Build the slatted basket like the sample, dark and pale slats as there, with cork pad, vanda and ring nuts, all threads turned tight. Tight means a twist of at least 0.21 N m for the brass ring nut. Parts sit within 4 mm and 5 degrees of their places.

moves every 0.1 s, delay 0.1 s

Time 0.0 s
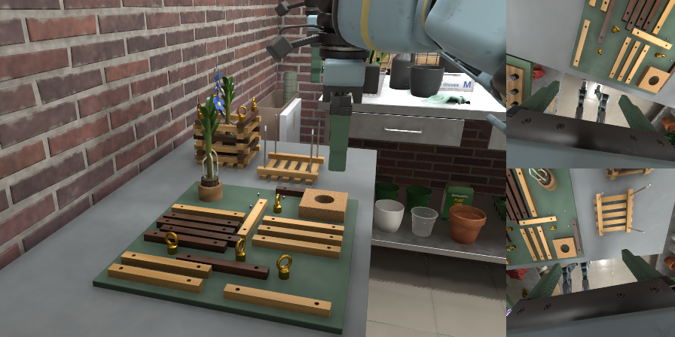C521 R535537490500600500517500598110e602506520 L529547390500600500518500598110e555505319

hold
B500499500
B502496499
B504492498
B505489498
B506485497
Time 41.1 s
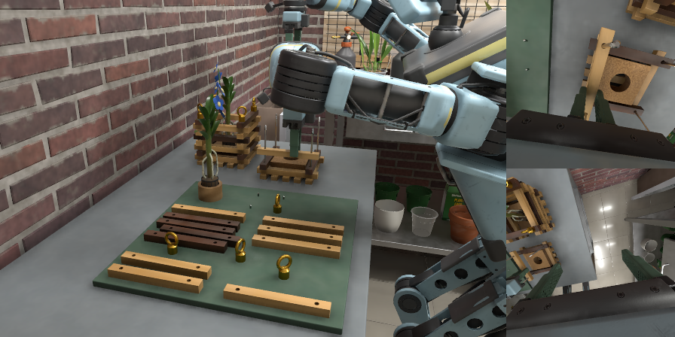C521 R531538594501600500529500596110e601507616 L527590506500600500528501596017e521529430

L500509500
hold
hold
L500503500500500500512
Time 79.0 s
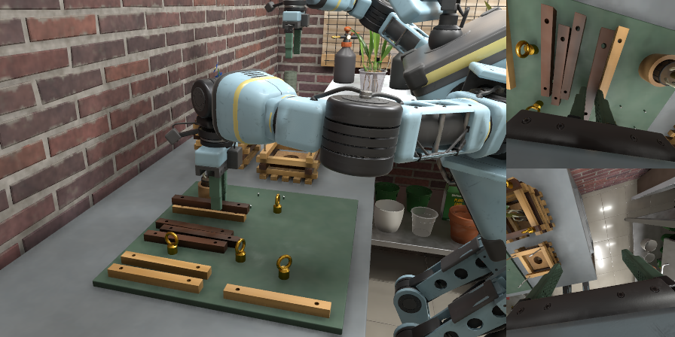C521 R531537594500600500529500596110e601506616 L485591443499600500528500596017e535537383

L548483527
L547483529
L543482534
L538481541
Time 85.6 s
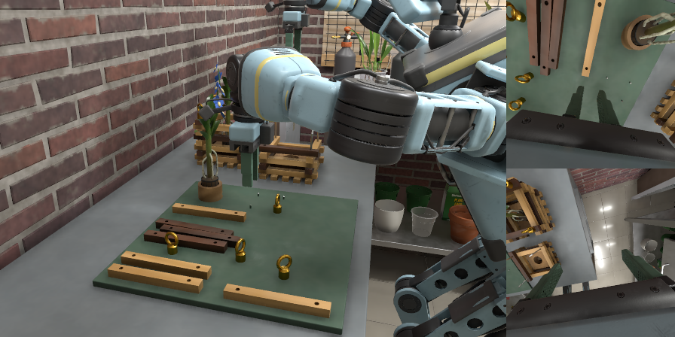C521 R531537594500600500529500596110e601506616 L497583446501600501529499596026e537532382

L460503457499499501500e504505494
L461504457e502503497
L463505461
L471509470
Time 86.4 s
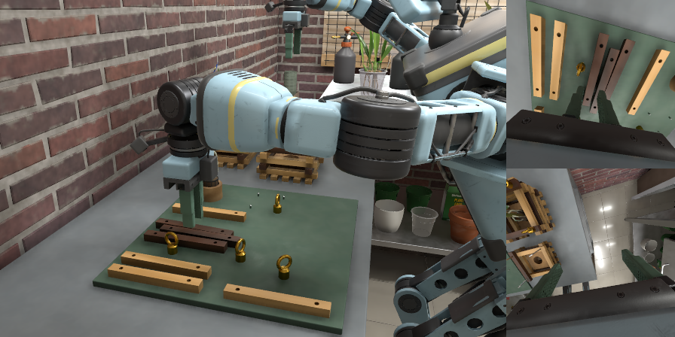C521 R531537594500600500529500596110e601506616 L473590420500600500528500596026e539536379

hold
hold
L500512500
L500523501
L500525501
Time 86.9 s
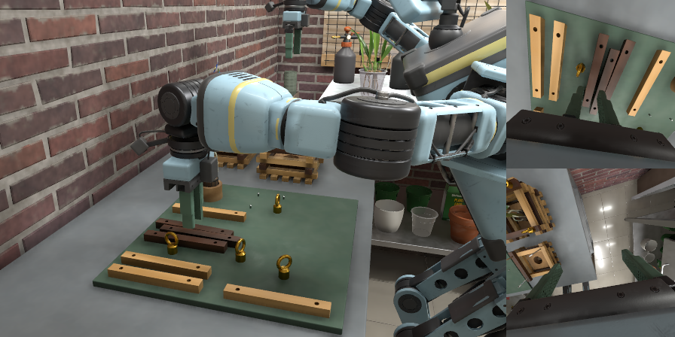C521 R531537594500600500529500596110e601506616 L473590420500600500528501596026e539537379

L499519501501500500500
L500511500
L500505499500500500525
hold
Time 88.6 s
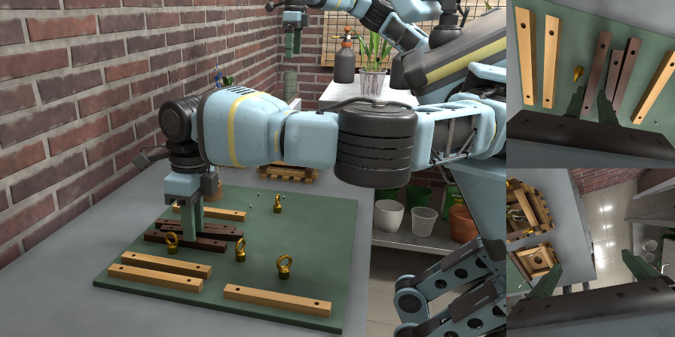C521 R531537594500600500529500596110e601506616 L473597420500600500528500596026e538539379

L501510500
L500510500
L500506500
L500502500
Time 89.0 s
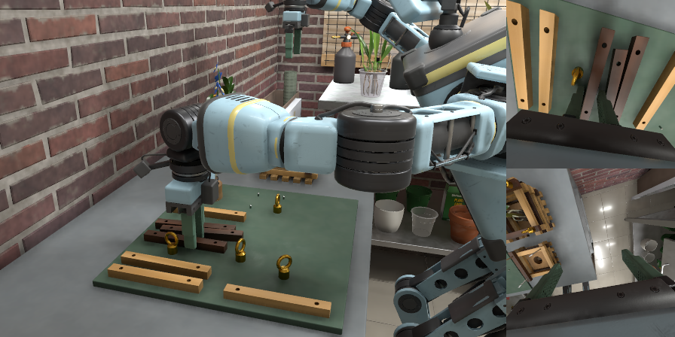C521 R531537594500600500529500596110e601506616 L473601420500600500528500596026e538541379

hold
hold
L500500500500500500474
hold
hold
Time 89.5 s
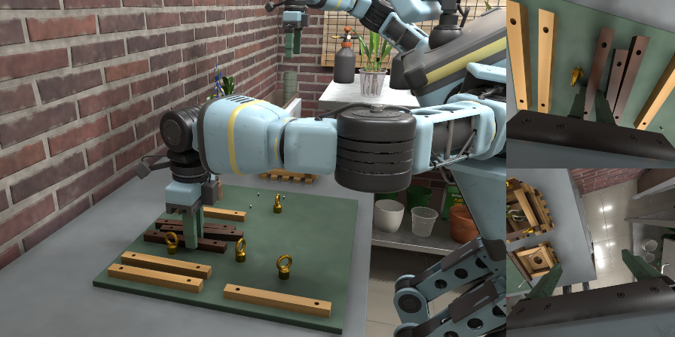C521 R531537594500600500529500596110e601506616 L473601420500600500528500596017e538541379

hold
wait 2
L500489501
L502477503e500490500
L513470515e502487500
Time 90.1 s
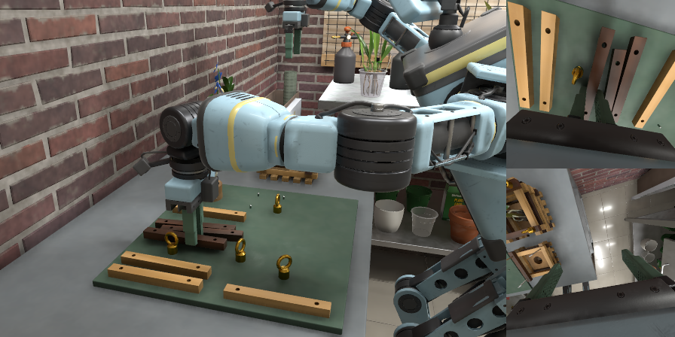C521 R531537594500600500529500596110e601506616 L473598421500600500528500596017e538540379

L525470528e502486500
L532472538
L536474542
L538476544
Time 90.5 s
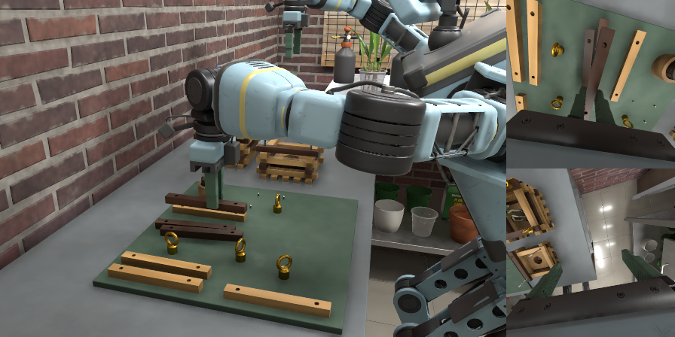C521 R531537594500600500529500596110e601507616 L482587431499600500528500596017e539535379

L538477544
L538477544
L537477544500501499500e490483519
L537476545e489479524
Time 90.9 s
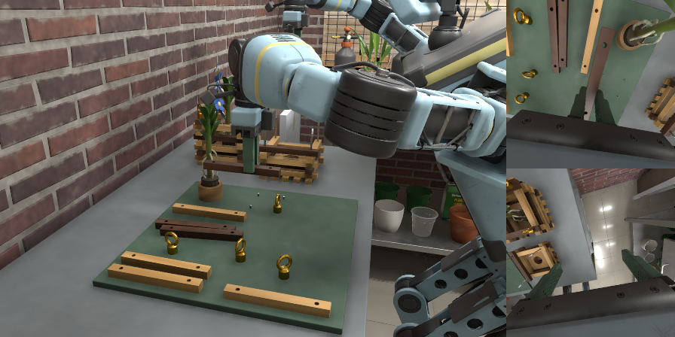C521 R531537594500600500529500596110e601507615 L501575452499600500528500596017e537530383

L538477545e489479527
L538478545e489480531
L536478546e489480535
L533482548e490479541
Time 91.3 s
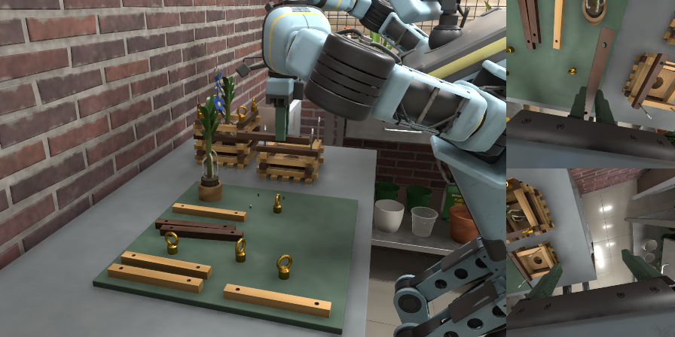C521 R531537594501600500529500596110e601506616 L518565472500600499528501596017e532521395

L530485552e491479546
L526490555e492483552
L522495558e494487556
L516502560e496493558
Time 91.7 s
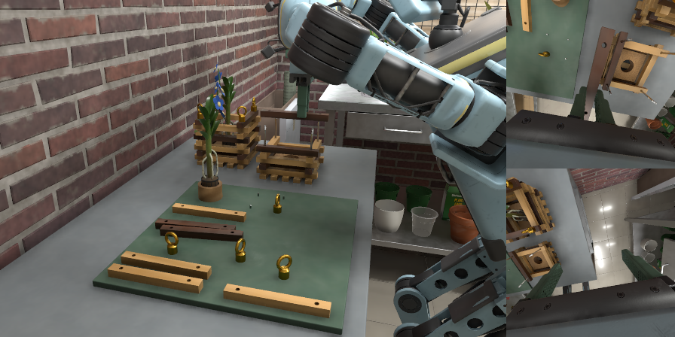C521 R531537594500600500529500596110e601506616 L530559495500600499528501596017e528512415

L511506561e499497559
L506511558e502502556
L502513552e504505550
L499512540
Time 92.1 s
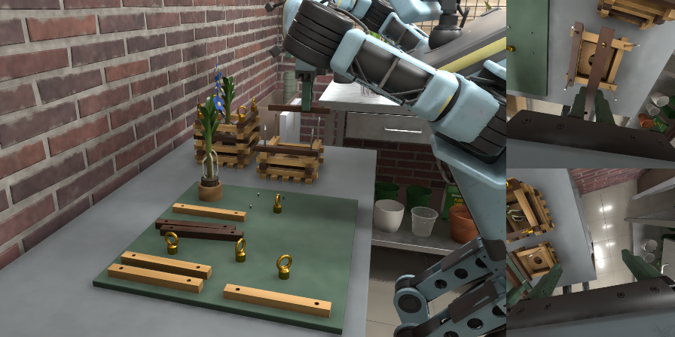C521 R531537594500600500529500596110e601506616 L535563521501600499528501596017e528510442

L498509527
L498505513
hold
hold
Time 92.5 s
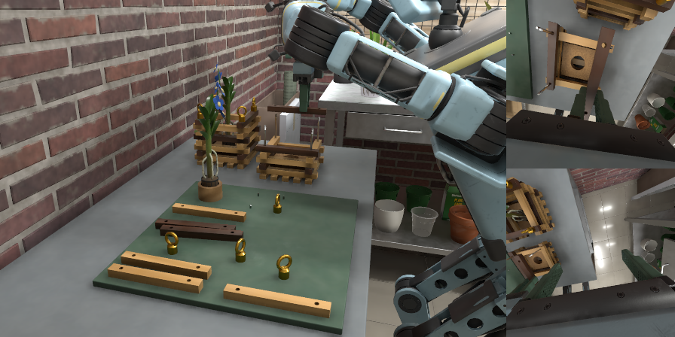C521 R531537594500600500529500596110e601506616 L535566531500600500528500596017e529513454

hold
hold
L501502504
L502503509
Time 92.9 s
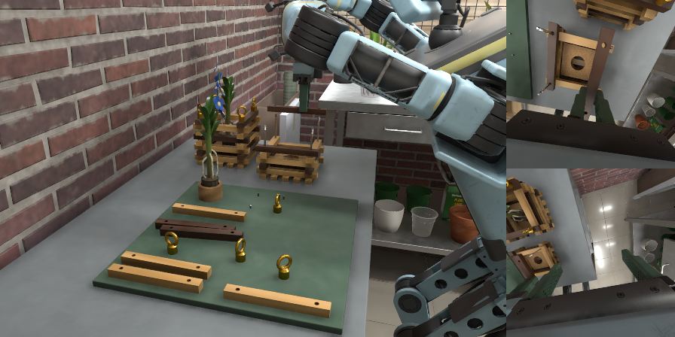C521 R531537594500600500529500596110e601506616 L535566531500600500528500596017e529513454

L503504510
L502504509
L501506505
L500507502
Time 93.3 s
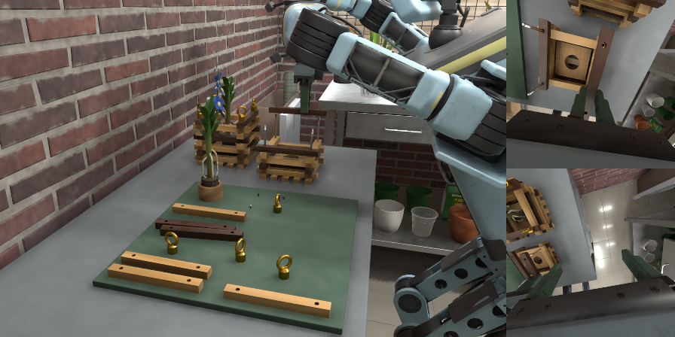C521 R531537594500600500529500596110e601506616 L536568535500600500529500596017e530514458

L499505500
L499502500
L499501499
L501501499
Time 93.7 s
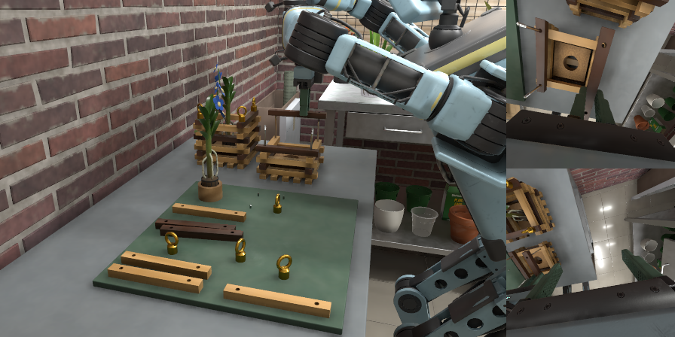C521 R531537594500600500529500596110e601506616 L535569535500600500528500596017e529515458

L502501499
L502501500
L501502502
L500503502
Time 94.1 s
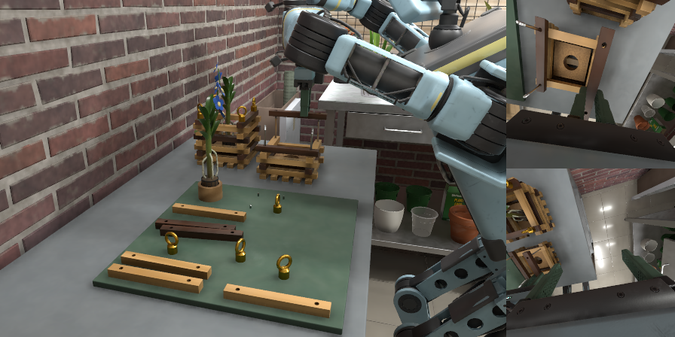C521 R531537594500600500529500596110e601506616 L536570535500600500528500596017e529515458

L499503501
L499502499
hold
hold
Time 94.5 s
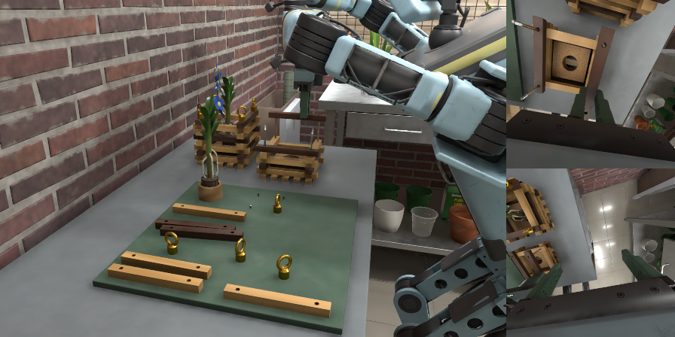C521 R531537594500600500529500596110e601506616 L536571535500600500528500596017e529516458

hold
L500509500
L500520500
L500529500
L500531500e496512500
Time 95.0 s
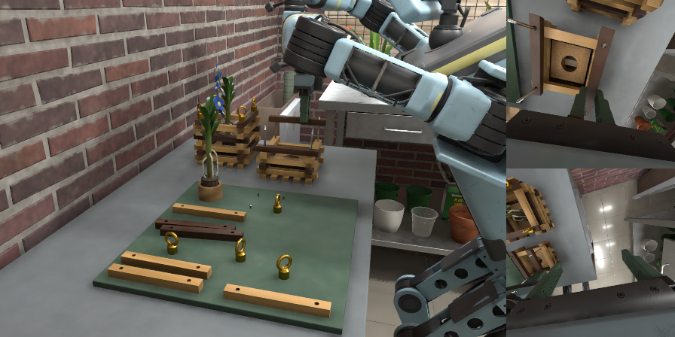C521 R531537594500600500529500596110e601506616 L536575535500600500529500596017e528518458

L500526500e498508502
L500518500e498507501
L500509500
hold
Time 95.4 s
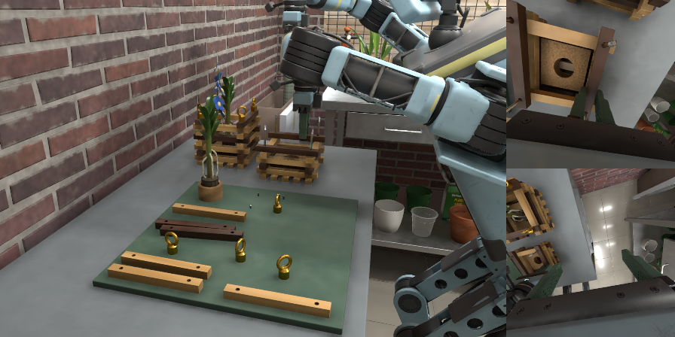C521 R531537594500600500529500596110e601506616 L536586535500600500528500596017e527522459

hold
hold
L500504500500500500512
hold
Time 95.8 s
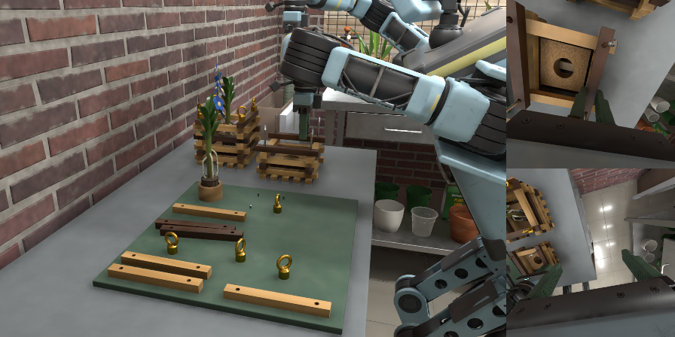C521 R531537594500600500529500596110e601506616 L536586535500600500528500596017e527522459

hold
hold
L500497500
L500488500
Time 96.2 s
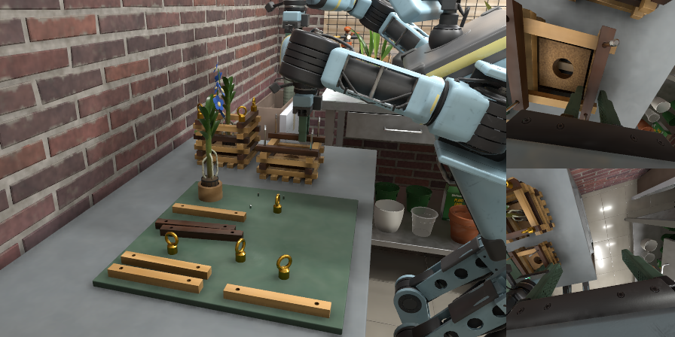C521 R531537594500600500529500596110e601506616 L536587535500600500529500596029e527523459

L499478497500498500500
L495469486500491500500
L491467472500483500500
L485479456500474500500
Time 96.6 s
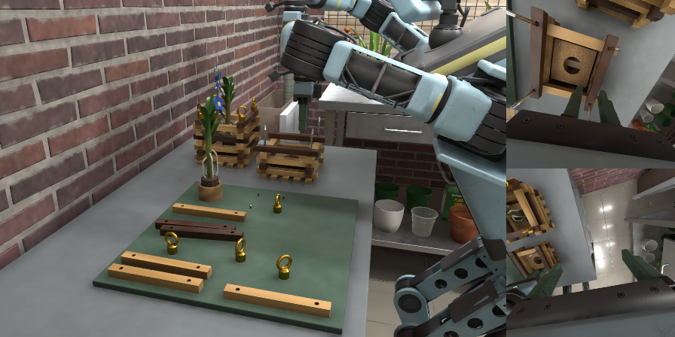C521 R531537594500600500529500596110e601506616 L534577531500600500519500598029e527519456

L481495446500468500500e495490447
L480504442500466500500e498493443
L481505442500465500500e501496443
L481505442499464500500e504499443
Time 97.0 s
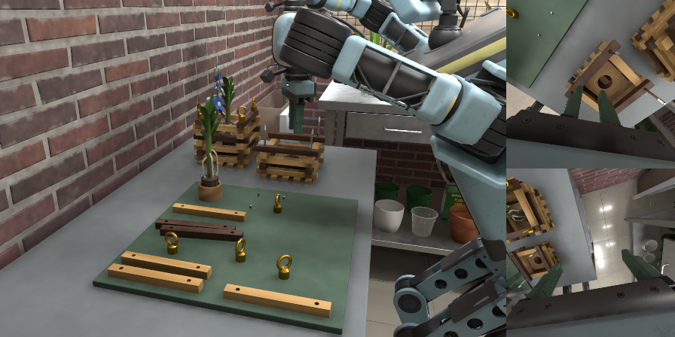C521 R531537594500600500529500596110e601506616 L527574511500600501479499598029e526513434

L480505441499464499500e508501445
L480506441500465499500e512503445
L481505442500465500500
L481504443499465500500
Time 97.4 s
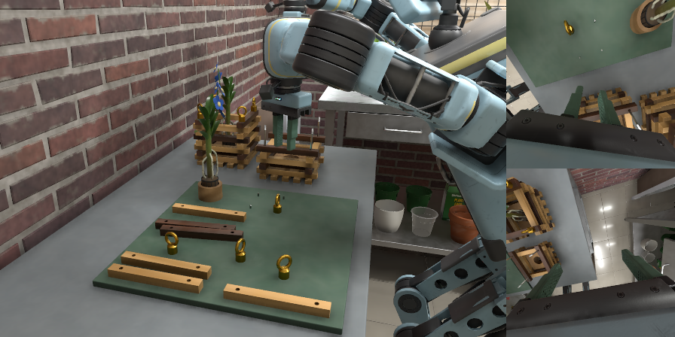C521 R531537594500600500529500596110e601506616 L518577482501600501427500568029e529514409

L480505442499465500500
L480505442499465500500
L480505442499465500500e521520458
L480505443500465500500
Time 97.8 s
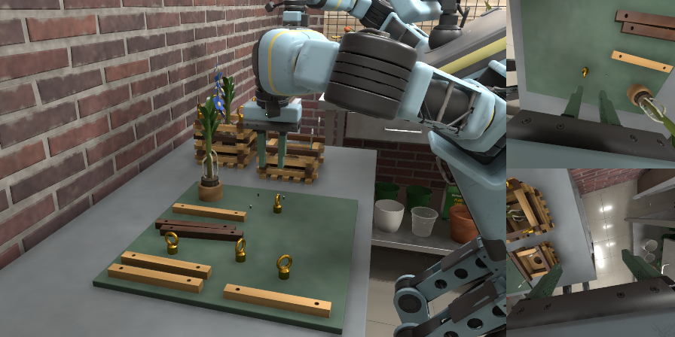C521 R531537594500600500529500596110e601506616 L509579457500600500402500520029e537519387

L478506443499465500497
L473505445499465500500
L469505449499464500500
L463505452499463500500e507505492
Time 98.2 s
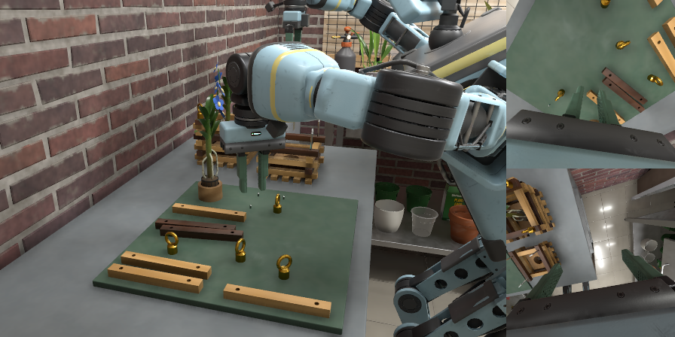C521 R531537594500600500529500596110e601506616 L498581432501600500406501467026e546528373

L458505457499464500500e499500501
L453504461500464501500e490499509
L450505465499465501500e484498516
L451505469499467501500e480498521
